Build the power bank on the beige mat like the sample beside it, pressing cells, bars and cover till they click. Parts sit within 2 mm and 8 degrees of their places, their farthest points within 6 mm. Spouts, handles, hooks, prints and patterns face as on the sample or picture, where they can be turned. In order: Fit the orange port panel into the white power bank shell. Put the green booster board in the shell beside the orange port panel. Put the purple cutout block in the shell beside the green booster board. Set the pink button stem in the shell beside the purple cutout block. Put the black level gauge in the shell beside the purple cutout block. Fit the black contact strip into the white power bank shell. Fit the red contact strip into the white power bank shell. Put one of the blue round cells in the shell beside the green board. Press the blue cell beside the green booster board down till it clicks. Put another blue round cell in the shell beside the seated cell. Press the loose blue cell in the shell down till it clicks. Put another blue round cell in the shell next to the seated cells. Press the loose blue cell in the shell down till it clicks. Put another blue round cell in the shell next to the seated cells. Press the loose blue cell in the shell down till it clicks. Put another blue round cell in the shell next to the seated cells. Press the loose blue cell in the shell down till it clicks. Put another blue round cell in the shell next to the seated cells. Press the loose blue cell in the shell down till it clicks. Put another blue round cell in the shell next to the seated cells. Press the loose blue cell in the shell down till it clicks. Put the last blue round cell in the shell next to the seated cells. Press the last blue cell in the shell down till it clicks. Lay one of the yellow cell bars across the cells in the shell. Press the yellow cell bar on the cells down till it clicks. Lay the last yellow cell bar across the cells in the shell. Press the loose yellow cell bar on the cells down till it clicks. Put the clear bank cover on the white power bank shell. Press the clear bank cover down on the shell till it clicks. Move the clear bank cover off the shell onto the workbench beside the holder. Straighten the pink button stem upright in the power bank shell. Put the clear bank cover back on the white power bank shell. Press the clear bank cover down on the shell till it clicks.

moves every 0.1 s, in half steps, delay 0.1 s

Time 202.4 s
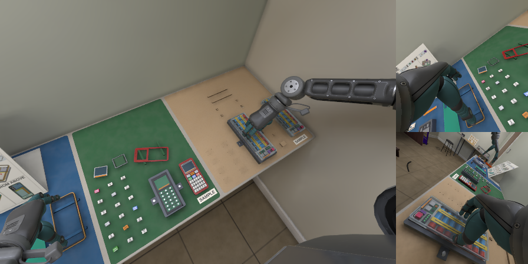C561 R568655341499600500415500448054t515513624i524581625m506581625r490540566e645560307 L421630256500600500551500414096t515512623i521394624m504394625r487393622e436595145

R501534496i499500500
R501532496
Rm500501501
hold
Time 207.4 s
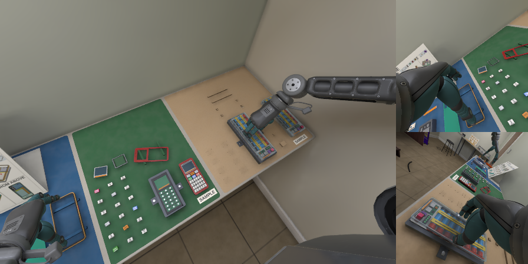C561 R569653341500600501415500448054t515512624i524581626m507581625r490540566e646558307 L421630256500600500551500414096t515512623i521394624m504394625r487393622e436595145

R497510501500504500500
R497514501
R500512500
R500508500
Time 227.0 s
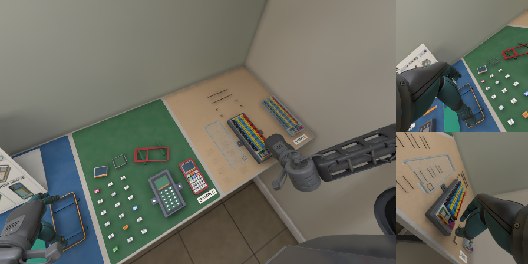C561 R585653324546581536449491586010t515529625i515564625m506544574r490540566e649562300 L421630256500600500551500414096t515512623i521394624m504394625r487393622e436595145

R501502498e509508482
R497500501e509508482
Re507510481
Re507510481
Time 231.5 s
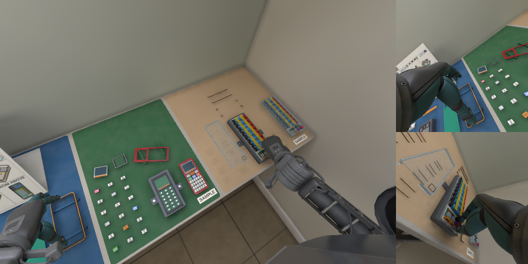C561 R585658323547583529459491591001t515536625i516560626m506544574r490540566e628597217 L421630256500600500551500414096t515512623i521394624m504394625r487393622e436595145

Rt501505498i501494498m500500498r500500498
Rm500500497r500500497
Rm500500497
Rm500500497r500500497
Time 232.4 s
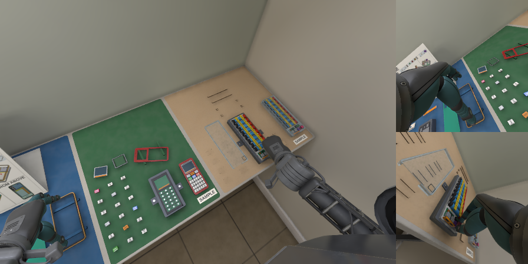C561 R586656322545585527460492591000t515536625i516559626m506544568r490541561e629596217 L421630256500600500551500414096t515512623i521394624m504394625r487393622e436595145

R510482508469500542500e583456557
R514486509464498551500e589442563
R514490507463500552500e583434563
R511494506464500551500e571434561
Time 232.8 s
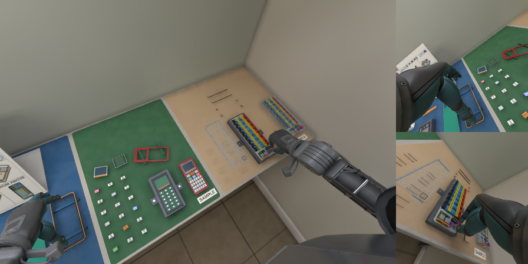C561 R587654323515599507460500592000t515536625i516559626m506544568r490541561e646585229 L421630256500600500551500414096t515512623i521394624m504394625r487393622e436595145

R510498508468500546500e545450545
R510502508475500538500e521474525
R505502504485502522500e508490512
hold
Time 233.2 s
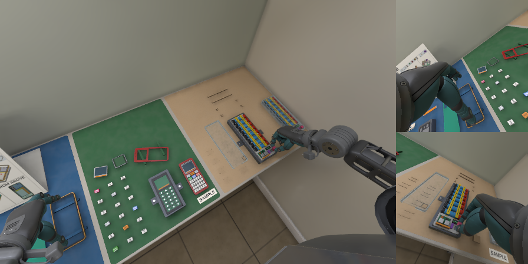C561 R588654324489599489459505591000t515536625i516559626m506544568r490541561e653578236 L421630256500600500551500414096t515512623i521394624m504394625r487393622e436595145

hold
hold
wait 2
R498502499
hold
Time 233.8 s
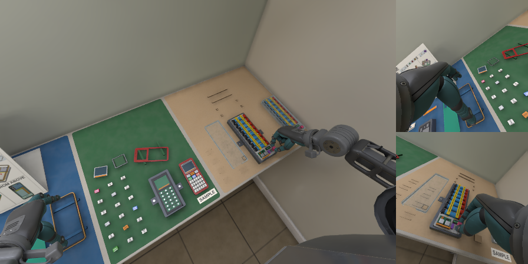C561 R588654324489599489459505591000t515536625i516559626m506544568r490541561e653578236 L421630256500600500551500414096t515512623i521394624m504394625r487393622e436595145

hold
hold
R502504501500498504500e500500496
R504508501501498509500e496502492
R506512500e492508488
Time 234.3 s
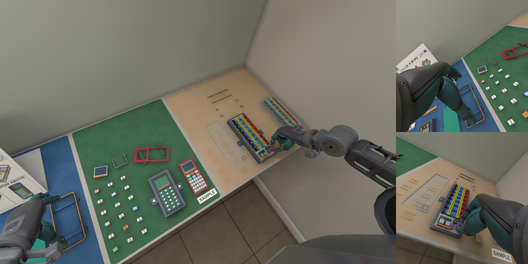C561 R588655324487598489458504591000t515536625i516559626m506544568r490541561e652579235 L421630256500600500551500414096t515512623i521394624m504394625r487393622e436595145

R504516501e487518489
R497512501501500503500e487518489
R497506501502500505500e488514487
R503502499503500514500e490504481
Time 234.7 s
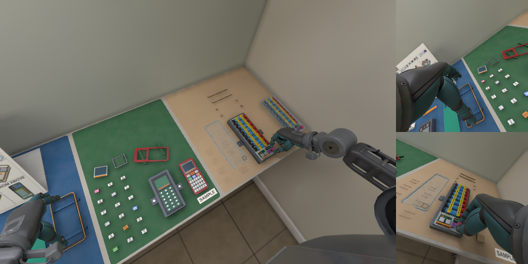C561 R588657324483598490458502591000t515536625i516559626m506544568r490541561e650582233 L421630256500600500551500414096t515512623i521394624m504394625r487393622e436595145

R507502498504500523500e493498478
R511504498505500526500e491500478
R511504498505500521500e489504479
R507502498504502512500e490504486
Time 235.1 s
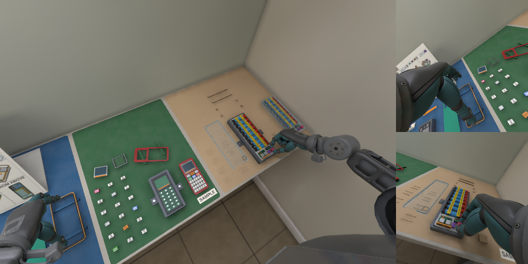C561 R589658324469595493458493590000t515536625i516559626m506544568r490541561e648582228 L421630256500600500551500414096t515512623i521394624m504394625r487393622e436595145

hold
hold
hold
R500500500t500502499i500498499
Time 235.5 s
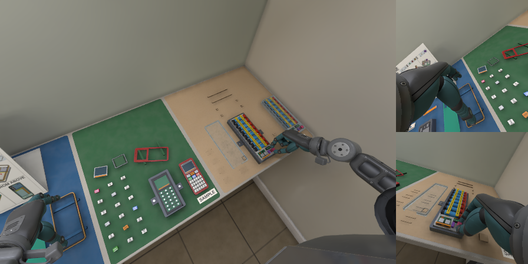C561 R589658324465594494459490590000t516536625i516559626m506544568r490541561e647582227 L421630256500600500551500414096t515512623i521394624m504394625r487393622e436595145

Rt500501500i500499500e490510492
Rt500498500i500502500
Rt500496500i500504500
hold
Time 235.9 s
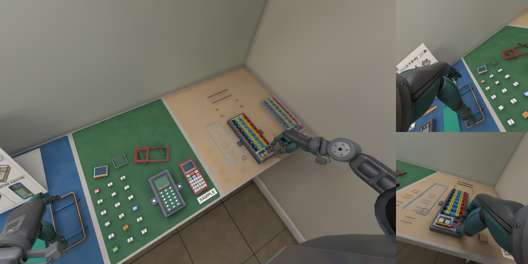C561 R589658324465594494459490590002t515535625i516560626m506544568r490541561e646584226 L421630256500600500551500414096t515512623i521394624m504394625r487393622e436595145

Ri499502500m500500501
Rm500500502r500499503
Ri500499500m500499504r500499504
Re493508495
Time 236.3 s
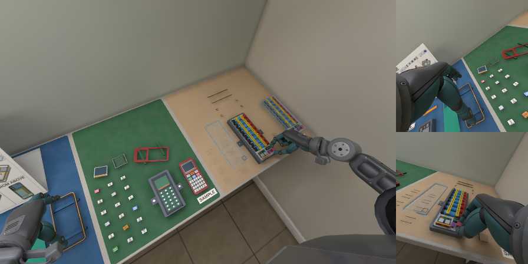C561 R589658324465594494459490590006t515532625i515563626m506544570r490540563e646584226 L421630256500600500551500414096t515512623i521394624m504394625r487393622e436595145

Rm500500503r500500502e486514491
R500492500m500500502e485512488
R499480502r500500501e488508487
R499480502m500500501e491506490
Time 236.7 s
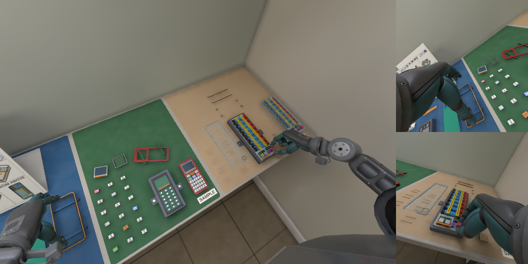C561 R589656324465594494459490590005t515532625i516562626m507543573r490540565e643586224 L421630256500600500551500414096t515512623i521394624m504394625r487393622e436595145

R500490500e496502494
Re498500499
hold
hold
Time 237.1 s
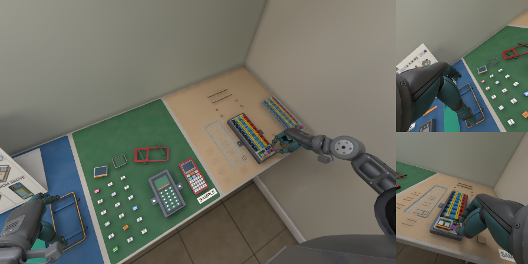C561 R589655324465594494459490590005t515532625i516562626m507543574r490540566e643586223 L421630256500600500551500414096t515512623i521394624m504394625r487393622e436595145

hold
R500498500t500495500i499505500e495506496
Re488512493
R500498500
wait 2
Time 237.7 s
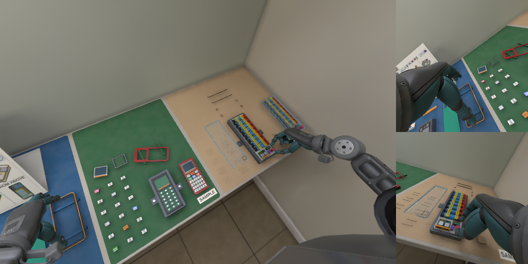C561 R589654324465594494459490591012t515527625i515566626m507543574r490540566e641588222 L421630256500600500551500414096t515512623i521394624m504394625r487393622e436595145

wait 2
Rt500499500i500502500m500500501
Rt500491502i500512502m499501512
Rt499477502i502524502m498511532
Rt500467499i506532499m497537546
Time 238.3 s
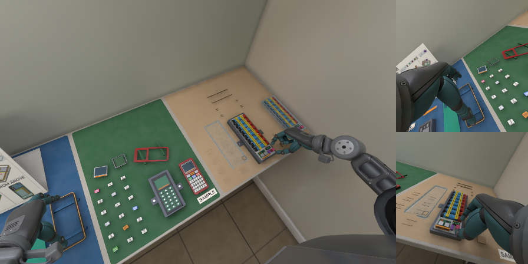C561 R589654324465594494459490591021t515522626i515574627m506543581r490540566e641588222 L421630256500600500551500414096t515512623i521394624m504394625r487393622e436595145

Rt500470496i506526496m500558537
Ri507516497m502547518
Ri504507498m502529503
Rm501512500
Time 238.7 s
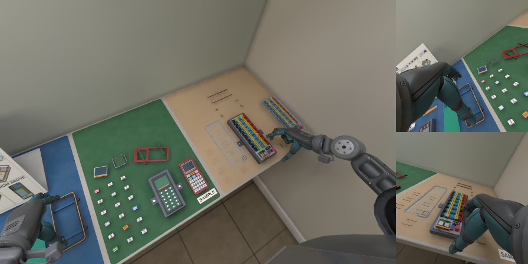C561 R589654324465594494459490591096t515490623i523605624m506598626r490540566e641588222 L421630256500600500551500414096t515512623i521394624m504394625r487393622e436595145

hold
Rm500502500
R490498503501490498500t500508502i500491502m500495500e497510509
R467496507502470494500e497526531
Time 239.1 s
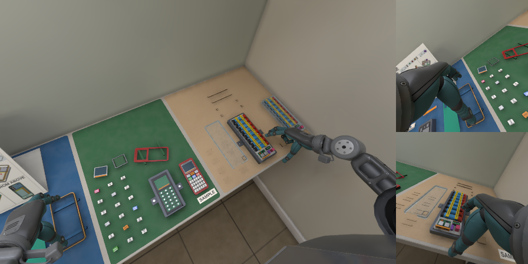C561 R589654324465594494458490590096t515488623i524606624m506606626r490540566e641588223 L421630256500600500551500414096t515512623i521394624m504394625r487393622e436595145

R444496513503450491500i500493501e512526564
R426496515506438489500m500496500
R420498515507430488500m500496500
R418500514509428488500t500504501m500499500
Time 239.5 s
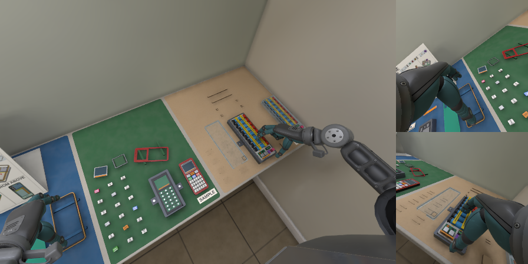C561 R577654326476596486427491568088t515496625i524597626m506600626r490540566e645593242 L421630256500600500551500414096t515512623i521394624m504394625r487393622e436594145

R418500514512428490500t500501500m500498500
R417500512514428492500t500504501i500498500
R419500510513428494500t500508501i500496501m500495500r500500498
R421500511515430495500t500498500i500501500m500501500r500500501
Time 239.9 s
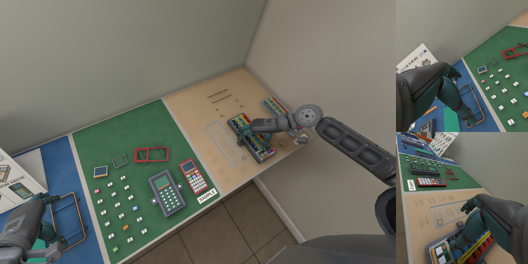C561 R560654329492599487402495519083t515499625i524596626m506597626r490540566e645594270 L421630256500600500551500414096t515512623i521394624m504394625r487393622e436594145

R423502512516430497500t500496499m500501500r500500501
R424508510515432501500e434532586
R434516510512438502500e431534564
R457526505510450502500
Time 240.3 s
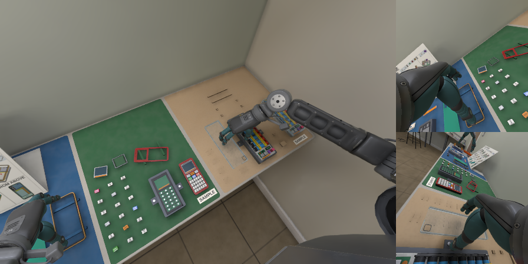C561 R544655332499600495405497468085t515497625i524597626m506598626r490540566e632600289 L421630256500600500551500414096t515512623i521394624m504394625r487393622e436595145

R480526501508466501500
R494516500504484501500
hold
hold
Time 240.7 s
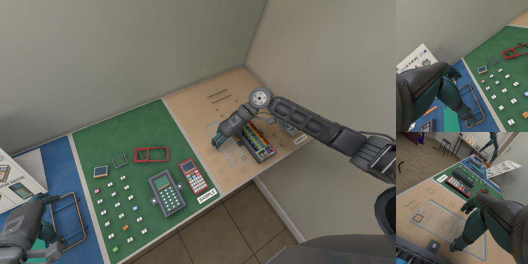C561 R540659333499600500414499448086t515496625i524597626m506598626r490540566e628602292 L421630256500600500551500414096t515512623i521394624m504394625r487393622e436595145

hold
hold
R500510500
R502520501
R502524501
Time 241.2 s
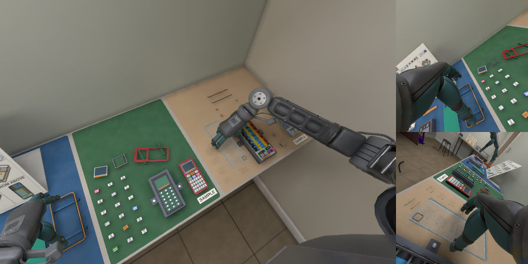C561 R540661333498600500414498449086t515496625i524597626m506598626r490540566e627602291 L421630256500600500551500414096t515512623i521394624m504394625r487393622e436595145

R500522500
R500514500
hold
hold
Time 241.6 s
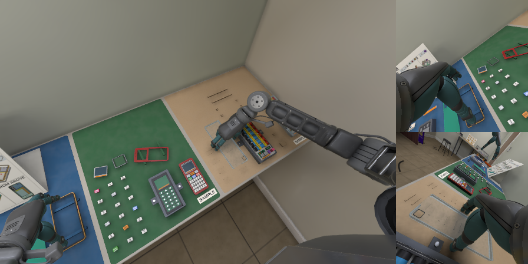C561 R540664333498600500414498449086t515496625i524597626m506598626r490540566e626603291 L421630256500600500551500414096t515512623i521394624m504394625r487393622e436595145

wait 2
Rt500504500i500496500m500496500
hold
Rt500504500m500496500
Rt500503500i500497500m500496500
Rt500503500i500497500m500495500
Rt500503500i500497500m500495500
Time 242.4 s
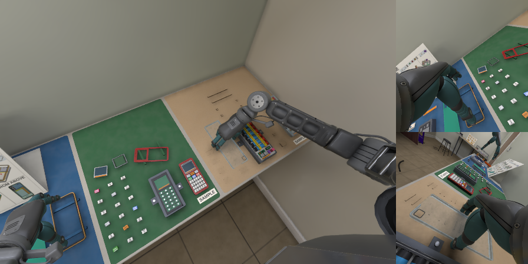C561 R540664333498600500414498449076t515501625i524592626m506592626r490540566e627603291 L421630256500600500551500414096t515512623i521394624m504394625r487393622e436595145

Rt500499500i500496500m501500500
hold
Rt500504500i500501500m500498499
Rt501511500i500499500m500495499r500500498
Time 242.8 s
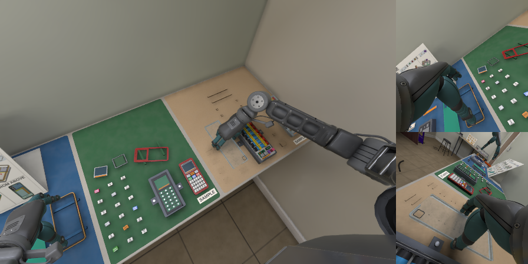C561 R540664333498600500414498449075t515500625i524589626m507591626r490540566e627603291 L421630256500600500551500414096t515512623i521394624m504394625r487393622e436595145

Rt501516500i500495500m500493499r500500497
Ri499493500
Rt500515500i499491500m500491499r500500497
Rr500500497
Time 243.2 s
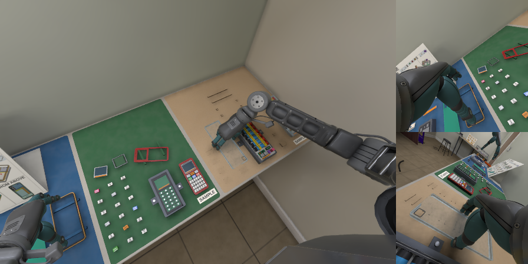C561 R540664333498600500414498449072t515503624i523590625m507590625r490540563e627603291 L421630256500600500551500414096t515512623i521394624m504394625r487393622e436595145

Ri500492500
Rr500500497
hold
R500494500r500501497
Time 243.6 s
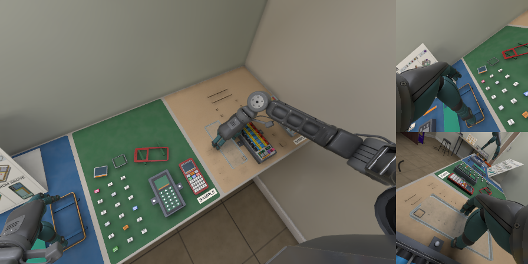C561 R540664333498600500414498449072t515503624i524590625m507590625r490540559e627603291 L421630256500600500551500414096t515512623i521394624m504394625r487393622e436595145

R500486500
R504464501
R513434505r500501498
R536420511
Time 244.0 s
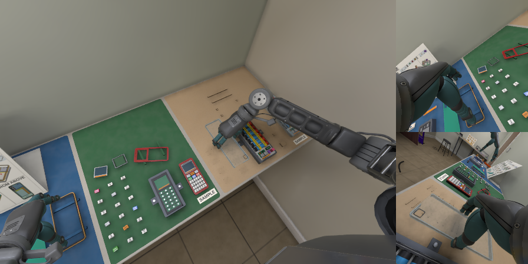C561 R541656333498600500414499449072t515503624i524590625m507590625r490541557e629600292 L421630256500600500551500414096t515512623i521394624m504394625r487393622e436595145

R568430519
R591454525
R603478528
R593500526
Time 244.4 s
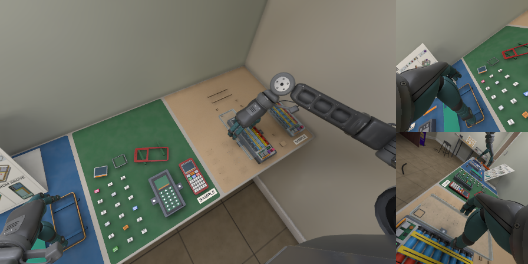C561 R559646338498600500414498449072t515503624i524590625m507590625r490542556e641589291 L421630256500600500551500414096t515512623i521394624m504394625r487393622e436595145

R570514518
R541518511
R518510504
R504502501501500498500
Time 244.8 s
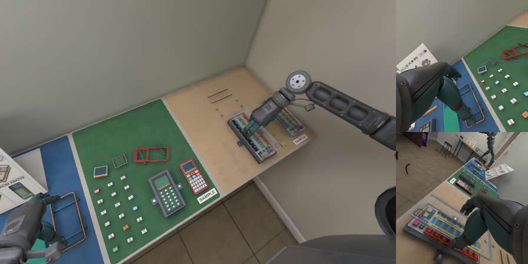C561 R569648340498600499414498449072t515503624i524590625m507590625r490542556e644586288 L421630256500600500551500414096t515512623i521394624m504394625r487393622e436595145

hold
hold
R497512501503500497500
R497526501505500493500
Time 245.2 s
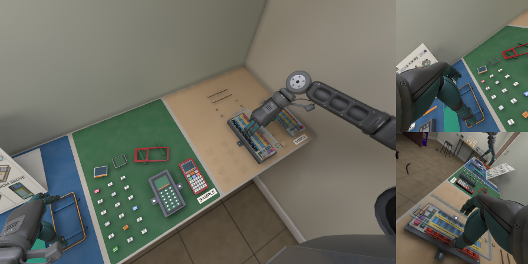C561 R569649341500600501414500449072t515503624i524589625m507590625r490542556e644586288 L421630256500600500551500414096t515512623i521394624m504394625r487393622e436595145

R496528499505500491500
R496524499505500493500
R499518497
R500514500503500499500
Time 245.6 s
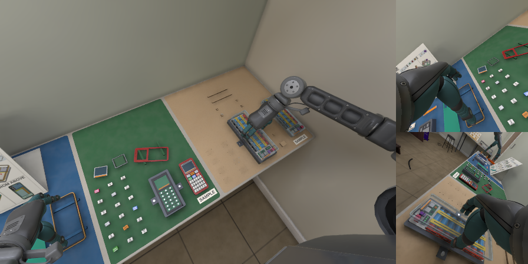C561 R569655341504600503414506449072t515503624i524590625m507590625r490542556e643588289 L421630256500600500551500414096t515512623i521394624m504394625r487393622e436595145

R500514500
R500512500
R502506501
R505502504
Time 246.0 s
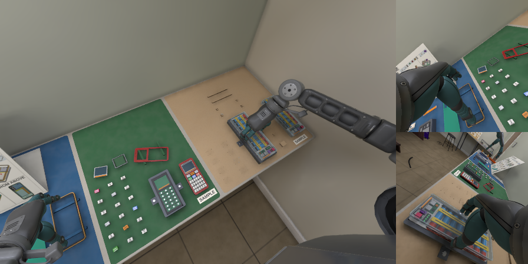C561 R569657340505600504414506449072t515503624i524590625m507590625r490542556e643589288 L421630256500600500551500414096t515512623i521394624m504394625r487393622e436595145

R505500504497500503500
R503500503495500509500
R500502500495500509500
R501502498496500505500
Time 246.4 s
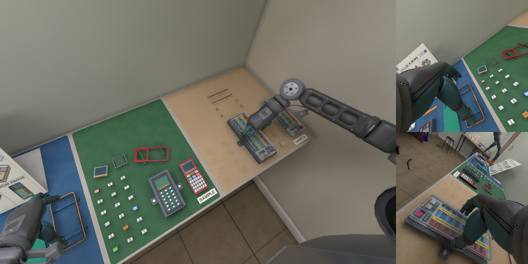C561 R569657341500600501414501449072t515503624i524590625m507590625r490542556e642589288 L421630256500600500551500414096t515512623i521394624m504394625r487393622e436595145

hold
hold
hold
R500500500499500502500
R499502502
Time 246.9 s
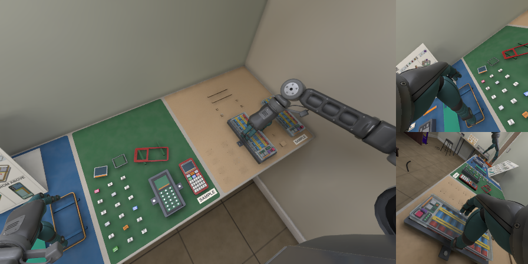C561 R569657341499600500414499449072t515503624i524590625m507590625r490542556e642590288 L421630256500600500551500414096t515512623i521394624m504394625r487393622e436595145

R499504502
R500504500
hold
hold
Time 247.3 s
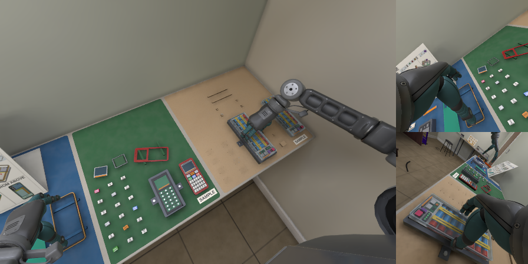C561 R569658341498600500414499449072t515503624i524589625m507590625r490542556e642590288 L421630256500600500551500414096t515512623i521394624m504394625r487393622e436595145

hold
Rt500512500i499494500m500493500r500501500
Rt500505500i500498500m500497500
Rt500499500i500501500m500501500r500499500
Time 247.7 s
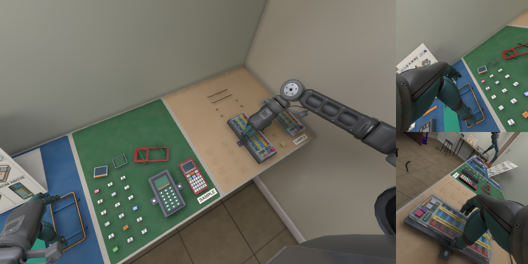C561 R569658341498600500414499449072t515503624i524589625m507590625r490543556e642590288 L421630256500600500551500414096t515512623i521394624m504394625r487393622e436595145

Rt500497500i500503500m500503500r500499500
Rt500496500i500505500m500505500
hold
Rt500499500i500503500r500499503
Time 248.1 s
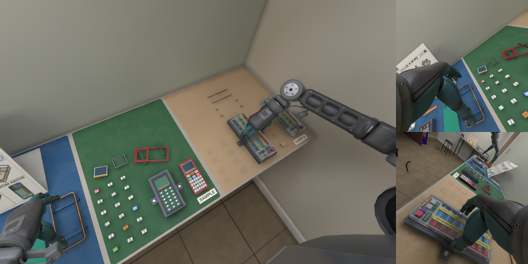C561 R569658341498600500414499449080t515499624i524594625m507594625r490542556e642590288 L421630256500600500551500414096t515512623i521394624m504394625r487393622e436595145

Rr500499505
Rr500499508
R500498500r500499506
R500494500r500500504
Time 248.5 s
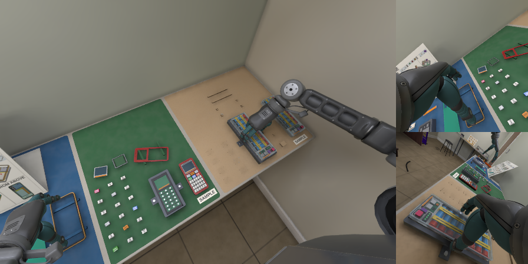C561 R569658341498600500414499449082t515498624i524596625m507595625r490540562e642590288 L421630256500600500551500414096t515512623i521394624m504394625r487393622e436595145

R500484500r500500502
R500476500501498498500
R498480499r500500501
hold
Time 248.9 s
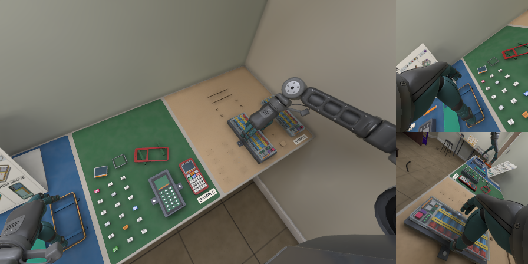C561 R569654341499600501415500448082t515498624i524596625m507595625r490540565e643588288 L421630256500600500551500414096t515512623i521394624m504394625r487393622e436595145

R500500500
hold
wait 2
Rt500511500i500489500m499489500
Rt500513500i500487500m499488500
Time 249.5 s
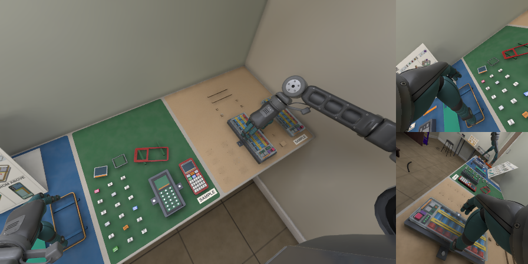C561 R569654341499600500414500448082t515499624i524595625m507595625r490540566e643588288 L421630256500600500551500414096t515512623i521394624m504394625r487393622e436595145

R500498500t500512500i500488500m500488500
Rt500501500i500499500m500498500
Rt500509500i499495500m500495500r500500499
Rt500502500i500496500r500500501
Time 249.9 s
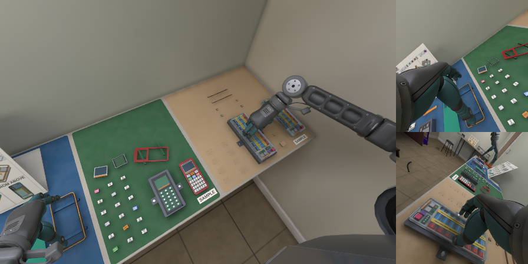C561 R569654341499600501414500448057t515511624i524583625m506583625r490540566e643588288 L421630256500600500551500414096t515512623i521394624m504394625r487393622e436595145

Rt500504500i500495500m500495500
Rt500506500i500497500m500497500r500500501
Rt501522496i499490499m500490498r500500497
Rt500505500i500497500m500497500r500500499
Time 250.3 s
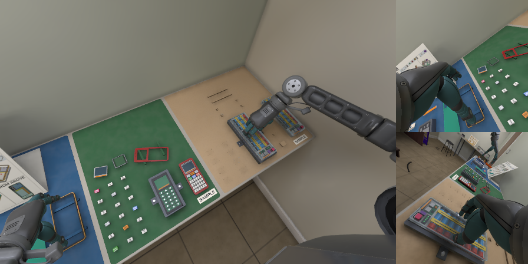C561 R569654341499600500414500448045t515517624i524578625m506577625r490540566e643588288 L421630256500600500551500414096t515512623i521394624m504394625r487393622e436595145

Rt500495500i500501500m500502500
Rm500505501
Rr500500501
hold
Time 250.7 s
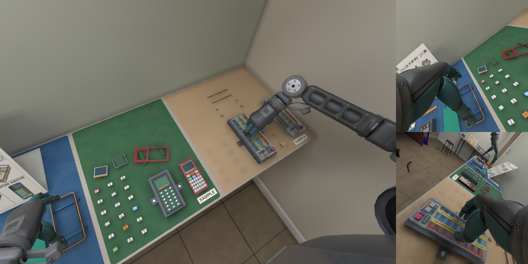C561 R569654341499600500414500448044t515518624i523576625m506577625r490540565e643588288 L421630256500600500551500414096t515512623i521394624m504394625r487393622e436595145

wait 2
R500502500
R500504500
R500506500
R500510500
